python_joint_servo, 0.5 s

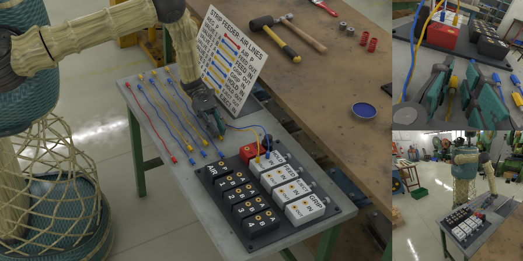R joints 105 -10 20 93 -93 -90 -13, 738 -166 775, 29 -91 -28, -95 -30 -1, 22. Torso joints 635. Base. Camera 431 -1490 2052, 12 72 -69, 99 -16 0
arm.servo_j([1.832, -0.169, 0.354, 1.625, -1.621, -1.572, -0.225])
arm.gripper.move(0.022)
torso.move(0.635)
base.move(0.000, 0.000, 0.000)

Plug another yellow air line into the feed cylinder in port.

arm.servo_j([1.820, -0.169, 0.350, 1.615, -1.626, -1.570, -0.222])
